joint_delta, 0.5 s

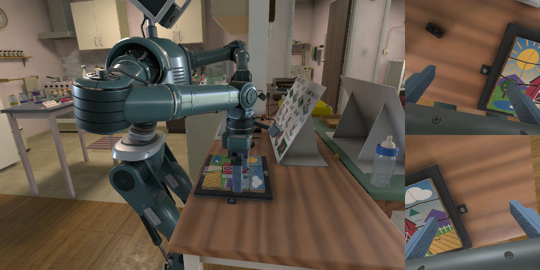R joints 56 80 -66 127 -100 85 -124, 335 -326 109, 0 1 -100, -16 -99 -1, 110. L joints 101 25 -113 118 -89 69 89, 350 64 112, 0 0 -100, -2 -100 0, 110. Torso joints 401. Base. Camera 319 -878 405, -13 94 -32, 99 13 -5

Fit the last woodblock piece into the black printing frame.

R480615510439551442356500 L500500500499500500500500 B500500500
